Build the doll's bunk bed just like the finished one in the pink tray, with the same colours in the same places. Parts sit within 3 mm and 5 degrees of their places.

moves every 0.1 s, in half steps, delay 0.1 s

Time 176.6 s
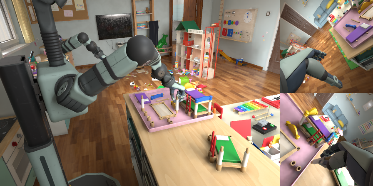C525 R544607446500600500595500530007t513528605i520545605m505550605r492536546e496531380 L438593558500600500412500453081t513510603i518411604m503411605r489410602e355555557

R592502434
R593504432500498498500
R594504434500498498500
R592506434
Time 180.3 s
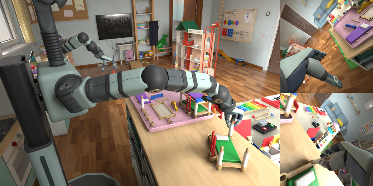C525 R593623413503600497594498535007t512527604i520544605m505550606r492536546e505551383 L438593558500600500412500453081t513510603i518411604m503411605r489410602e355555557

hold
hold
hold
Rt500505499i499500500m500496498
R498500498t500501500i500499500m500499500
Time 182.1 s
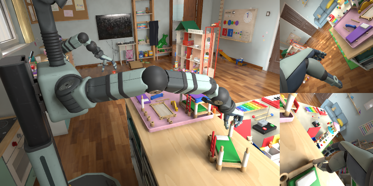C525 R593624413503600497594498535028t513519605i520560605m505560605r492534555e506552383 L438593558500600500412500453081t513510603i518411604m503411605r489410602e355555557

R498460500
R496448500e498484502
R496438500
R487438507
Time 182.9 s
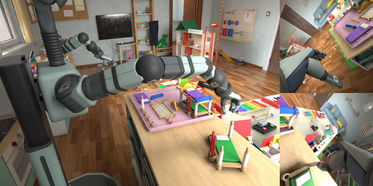C525 R585605420503600498593498536028t513519605i520560605m505560605r492534555e500539378 L438593558500600500412500453081t513510603i518411604m503411605r489410602e355555557

R411486570500496502500
R411490570500496502500
R409494570500494500500
R409496570502494500500e493484511
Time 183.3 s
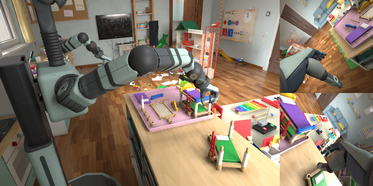C525 R566603434502600498592499539028t513519605i520560605m505560605r492534555e497533377 L438593558500600500412500453081t513510603i518411604m503411605r489410602e355555557

R409496568502494502500e496486519
R409498568e497482530
R409500570500496502500
R409502570500494502500
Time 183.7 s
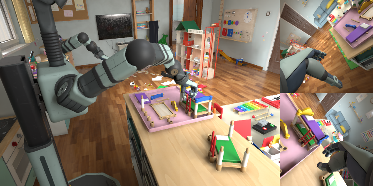C525 R550602447502600499591499542028t513519605i520560605m505560605r492534555e496530380 L438593558500600500412500453081t513510603i518411604m503411605r489410602e355555557

R411502568
R411504568500496502500
R411506568502494502500
R409508568502494502500e491488571
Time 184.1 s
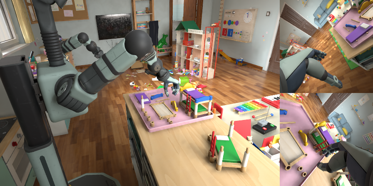C525 R531603462502600499589499545028t513519605i520560605m505560605r492534555e494525392 L438593558500600500412500453081t513510603i518411604m503411605r489410602e355555557

R409510568e488490578
R411512568500496500500e483492584
R411516568500494500500
R416518563500494502500
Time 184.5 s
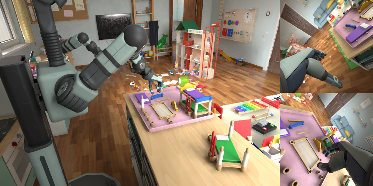C525 R510606478501600499588499548028t513519605i520560605m505560605r492534555e490522412 L438593558500600500412500453081t513510603i518411604m503411605r489410602e355555557

R425520554
R444522540502498502500
R463526526
R479520512500498500500
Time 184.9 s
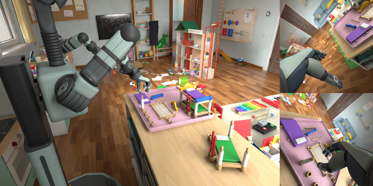C525 R497609488501600500586500550028t513519605i520560605m505560605r492534555e486522423 L438593558500600500412500453081t513510603i518411604m503411605r489410602e355555557

hold
R498500498
hold
hold
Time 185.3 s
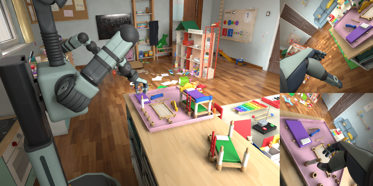C525 R495612490501600499586500551028t513519605i520560605m505560605r492534555e485523427 L438593558500600500412500453081t513510603i518411604m503411605r489410602e355555557

hold
hold
R502500498
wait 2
R500498496
hold
R500500496
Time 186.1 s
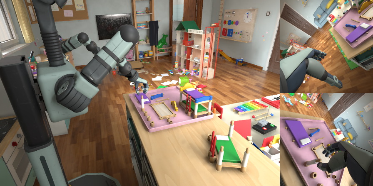C525 R495612490501600499586500551028t513519605i520560605m505560605r492534555e485524427 L438593558500600500412500453081t513510603i518411604m503411605r489410602e355555557

R500514496502500500500
R498532496
R498544498
R500546498
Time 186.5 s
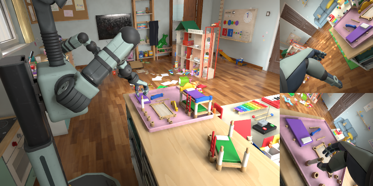C525 R495618490501600500586499551028t513519605i520560605m505560605r492534555e486527429 L438593558500600500412500453081t513510603i518411604m503411605r489410602e355555557

R500538498
R500526496
R498512496
hold
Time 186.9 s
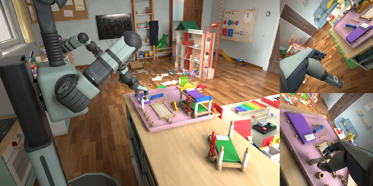C525 R495624490501600500586499551028t513519605i520560605m505560605r492534555e487530431 L438593558500600500412500453081t513510603i518411604m503411605r489410602e355555557

hold
R500498498
Rt500502500m500498500
Rt500505500i500496500m500495500
Rt500505500
Rt500505500m500495500
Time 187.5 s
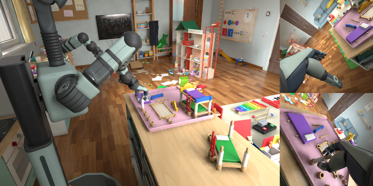C525 R495624490501600500586499551022t513522605i520558605m505557605r492534555e487530431 L438593558500600500412500453081t513510603i518411604m503411605r489410602e355555557

Rt500504500i500496500m500495500
Rt500504500m500495500
Rt500504500i500496500m500495500
Rt500501500i500496500m500499500
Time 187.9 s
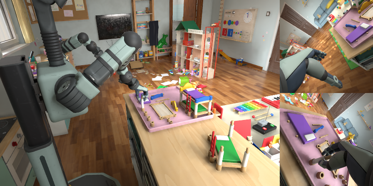C525 R495624490501600500586499551013t513526605i520554605m505552605r492534555e487530431 L438593558500600500412500453081t513510603i518411604m503411605r489410602e355555557

Rt500499500
Ri500496500m500500499
Ri500496500
Ri500496501
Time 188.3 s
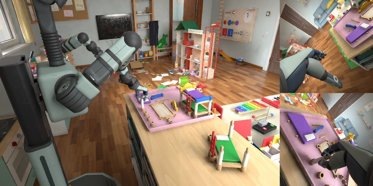C525 R495624490501600500586499551012t513526605i520550605m505551605r492534555e487530431 L438593558500600500412500453081t513510603i518411604m503411605r489410602e355555557

Rt500503499i500499500
Rt500508498i499499499m500498499
R500498498t501509498i499498498m500497499r500500497
R500488498t501509498i499497498m500496499e504500496
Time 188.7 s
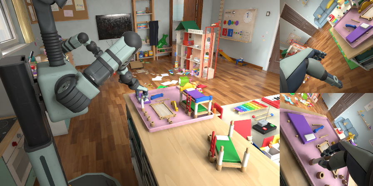C525 R495624490501600500586499551010t513527604i520548606m505551605r492534555e487530431 L438593558500600500412500453081t513510603i518411604m503411605r489410602e355555557

R500474498t501509497i499495498m500495498
R500456496r500500498
R501444494r500500498
R516448480502502500500r500500498
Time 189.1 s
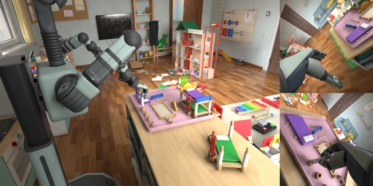C525 R495619490501600500586499551008t513528604i520548605m505551605r492534552e487528429 L438593558500600500412500453081t513510603i518411604m503411605r489410602e355555557

R534458462500504500500r500500498
R556470442500504500500
R571478430500504500500r500501498
R576486424500504500500e533508408
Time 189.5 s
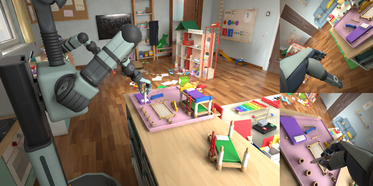C525 R502610484501600500587499549008t513528604i520548605m505551605r492534549e488522418 L438593558500600500412500453081t513510603i518411604m503411605r489410602e355555557

R576490422500506500500
R574492424500506500500
R574492424500506498500r500501499
R576494424500506498500
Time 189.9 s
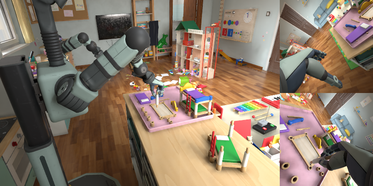C525 R520608466500600500589500546008t513528604i520548605m505551605r492535548e494525395 L438593558500600500412500453081t513510603i518411604m503411605r489410602e355555557

R576496424
R576498422500504500500e508530423
R576500422500506500500
R576504422500506500500
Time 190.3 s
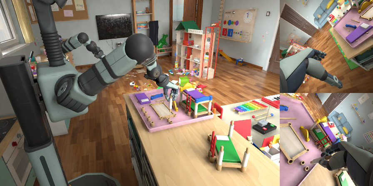C525 R534607453501600500590499543008t513528604i520548605m505551605r492536547e496529382 L438593558500600500412500453081t513510603i518411604m503411605r489410602e355555557

R574502424500506498500
R574504424500506498500
R574506424500506500500
R574510424500504500500
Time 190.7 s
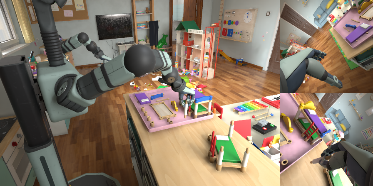C525 R552609435501600500592499539008t513528604i520548605m505551605r492536547e495535369 L438593558500600500412500453081t513510603i518411604m503411605r489410602e355555557

R573512426500504498500
R567514433500504498500t500508498m500495498
R556516444500504500500e509528493
R538520460500504500500e510526497
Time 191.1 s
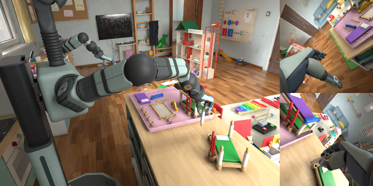C525 R565611422501600500593499537008t513528604i520548605m505551605r492536547e496539366 L438593557500600500412500453081t513510603i518411604m503411605r489410602e355555557

R524520475e508518501
R511512487e504508502
R502504496
hold
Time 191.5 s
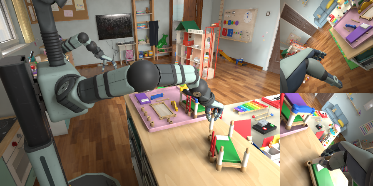C525 R571615416501600500594500535008t513528604i520547605m505551605r492536547e497543365 L438593558500600500412500453081t513510603i518411604m503411605r489410602e355555557

hold
hold
hold
R496498502
hold
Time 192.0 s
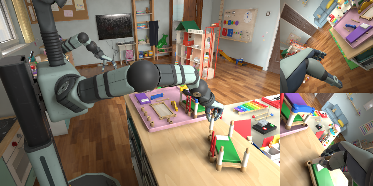C525 R571615416501600500594499535008t513528604i520547605m505551605r492536547e497543366 L438593558500600500412500453081t513510603i518411604m503411605r489410602e355555557

hold
hold
R498500498
R498504500496500500500
R498510500492500501500
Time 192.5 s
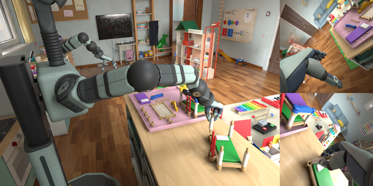C525 R571615416501600500594499535008t513528604i520547605m505551605r492536547e497543366 L438593558500600500412500453081t513510603i518411604m503411605r489410602e355555557

R498512500
R498512500
R498510498
R498510498
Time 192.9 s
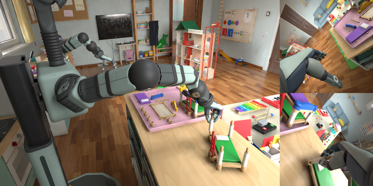C525 R571618416500600496594501535008t513528604i520547605m505551605r492536547e498543368 L438593558500600500412500453081t513510603i518411604m503411605r489410602e355555557

R498510498
R500512498
R500512498
R498510498
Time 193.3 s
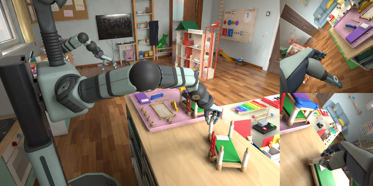C525 R571620416501600496594501535008t513528604i520547605m505551605r492536547e499544368 L438593558500600500412500453081t513510603i518411604m503411605r489410602e355555557

R498510500
R498510500
R498510498
R498506498
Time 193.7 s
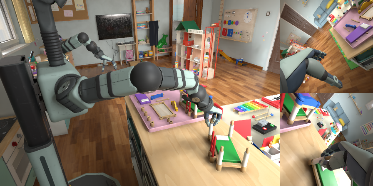C525 R571623416501600496594501535008t513528604i520547605m505551605r492536547e499545368 L438593558500600500412500453081t513510603i518411604m503411605r489410602e355555557

hold
hold
Rt501507498i500497499
R498500500t500503499i500499499m500498499
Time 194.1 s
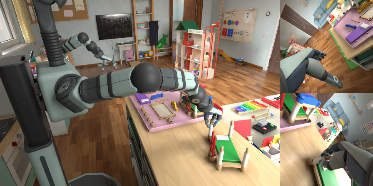C525 R571624416501600496594501535008t513528604i520547605m505551605r492536547e499545368 L438593558500600500412500453081t513510603i518411604m503411605r489410602e355555557

Rt500499500i500501500m500501500
hold
Ri500501500m500501500
Rt500499500i500501500m500501500
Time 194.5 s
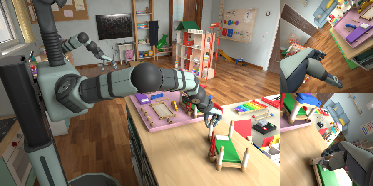C525 R571624416500600496594501535011t513526604i520549605m505552605r492536547e499545368 L438593558500600500412500453081t513510603i518411604m503411605r489410602e355555557

Rt500498500i500503500m500502500
Rt500494500i500508500m500506500r500499502
Rt500494500i500509500m500507500r500499504
Rt500495500m500505500r500499504
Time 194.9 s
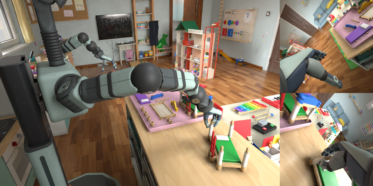C525 R571624416500600496594501535022t512521605i520556605m505557605r492535549e499545368 L438593558500600500412500453081t513510603i518411604m503411605r489410602e355555557

Rr500499505
Rr500499504
R498498498
R498482498r500500502
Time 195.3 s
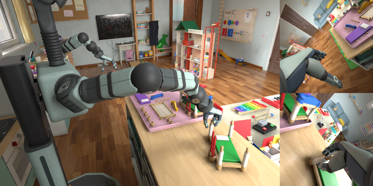C525 R571624416501600496594501535027t512519604i520559605m505560605r492534554e499545368 L438593558500600500412500453081t513510603i518411604m503411605r489410602e355555557

R498460498
R498440498
R498430500
R498448500
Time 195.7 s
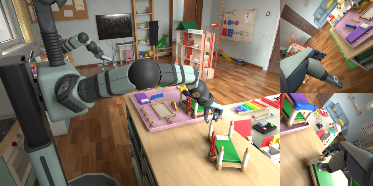C525 R571613416501600497594501535027t512519604i520559605m505560605r492534555e497541368 L438593558500600500412500453081t513510603i518411604m503411605r489410602e355555557

R498476498
hold
R500500498
Ri500501501
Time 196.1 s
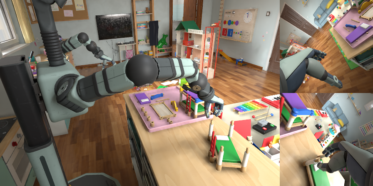C525 R571610416500600496594501535027t512519604i520559605m505560605r492534555e497539368 L438593558500600500412500453081t513510603i518411604m503411605r489410602e355555557

Rt500498500i499504501m500498499
Rt500490501i498512502m499488492
Rt500480501i496521501m499478476
Rt501475499i496524498m500481466
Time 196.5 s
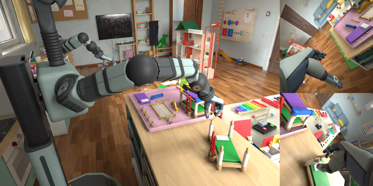C525 R571610416501600496594501535037t512509606i518572607m504546594r492534555e497539368 L438593558500600500412500453081t513510603i518411604m503411605r489410602e355555557

Rt501480497i495517496m501491469
Ri496508497m501500484
Rm500500493
hold
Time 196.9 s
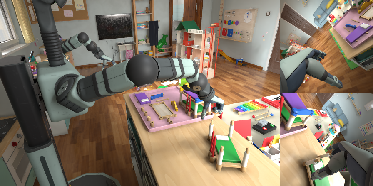C525 R571610416500600496594501535059t513490603i513586605m505537565r492534555e497539368 L438593558500600500412500453081t513510603i518411604m503411605r489410602e355555557

Rm500499498
hold
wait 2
R485502514t499508502i500497501
R473508529t499511498i500494499
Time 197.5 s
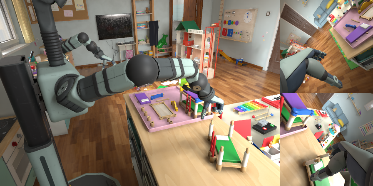C525 R571610416500600496594501535059t513490603i513586605m505536563r492534555e497539368 L438593558500600500412500453081t513510603i518411604m503411605r489410602e355555557

R457512549500502500500t500514493i500491495
R448516562t500512488i500491490
R439518573502502500500t500511489i500491487e511498533
R435522575502502502500t500510493i500491491
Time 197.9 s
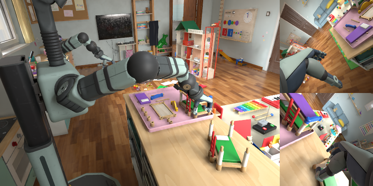C525 R562614427501600496594501534035t513507595i513573598m505536563r492534555e497538371 L438593558500600500412500453081t513510603i518411604m503411605r489410602e355555557

R432524578502504502500t501510497i501491496
R432524578t501510499i501491499
R432524578502502500500t501509500i501490500
R434524577502502500500t500499500i500499499
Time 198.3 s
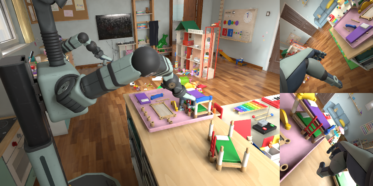C525 R548619444500600497595501532017t514519590i514562592m505536563r492534555e500536381 L438593558500600500412500453081t513510603i518411604m503411605r489410602e355555557

R434524577502504502500t499494500i500499500e510504579
R434526577t500497500i500497500
R433528575t501503500
R433528575502502500500t501504500
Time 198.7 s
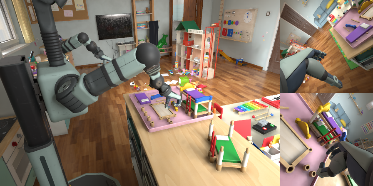C525 R535624460499600498595501530017t514517591i514558592m505536562r492534555e501536397 L438593558500600500412500453081t513510603i518411604m503411605r489410602e355555557

R435530575502504500500t500504500i500499500
R435532575t500500499i500498500
R443534566502502502500t500503499i501495499m500500498r500500499
R452532555502502502500t500501500i500499500m500501500r499500500e487532570
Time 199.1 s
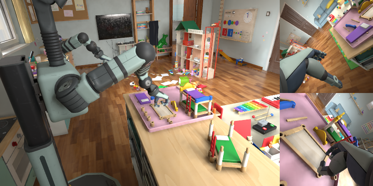C525 R520632478499600500596501528011t514521590i515554591m505536562r492534555e498540421 L438593558500600500412500453081t513510603i518411604m503411605r489410602e355555557

R466528536t500501500i500499499m500500501r499500500e491530549
R478524520t500501500i499502500m500500501r500500501
R491514509t500501500
hold
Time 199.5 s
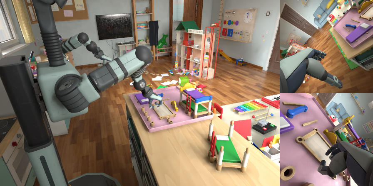C525 R515637484499600500596501527010t514523590i515555591m505537562r491534556e497544427 L438593558500600500412500453081t513510603i518411604m503411605r489410602e355555557

hold
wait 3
R499500494
hold
hold
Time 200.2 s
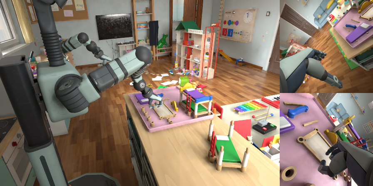C525 R515637484499600500596501528010t514523590i514555591m505537562r492534556e497544428 L438593558500600500412500453081t513510603i518411604m503411605r489410602e355555557

hold
R502512498500502498500
R502526498502502498500
R500530498
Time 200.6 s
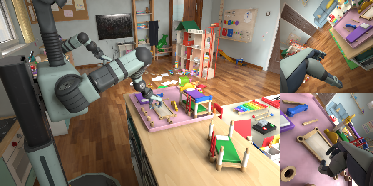C525 R515640484500600500596500527010t514523590i514555591m505537562r492534556e497546429 L438593558500600500412500453081t513510603i518411604m503411605r489410602e355555557

R500524498
R498514496500500498500
hold
hold
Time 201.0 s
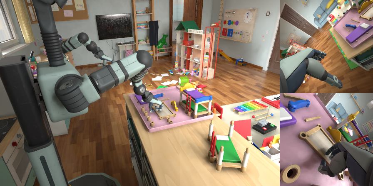C525 R515643484501600500596499527010t514523590i514555591m505537562r492534556e497549430 L438593558500600500412500453081t513510603i518411604m503411605r489410602e355555557

R500498498
Rt500501500i500499500
Rt500505500i500496500
hold
Ri500495500
